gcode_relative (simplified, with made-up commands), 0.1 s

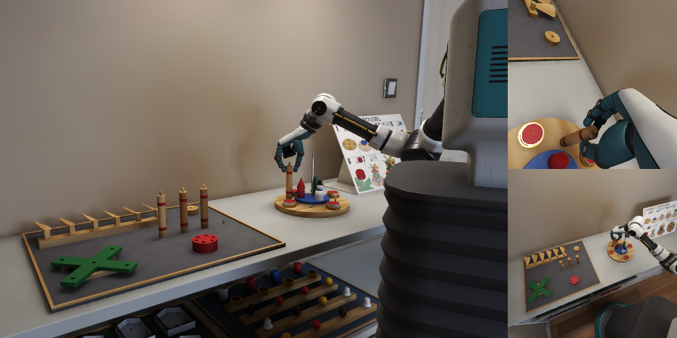R 509 -411 947, -2 -1 -100, 99 11 -2, 19, tips 15 30 124, 24 64 126, 6 64 125, -10 41 60, -22 42 54. Base. Camera 68 797 1205, 42 -89 -20, -90 -43 0

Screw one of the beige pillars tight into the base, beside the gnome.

G91 G1 X0.3 Y0.5 Z-0.2 A0.3 B0.0 C10.6 S11.2
M100 (thumb) 0.0 3.0 0.0
M100 (index) 0.0 -4.5 0.6
M100 (middle) 0.0 -1.9 0.0
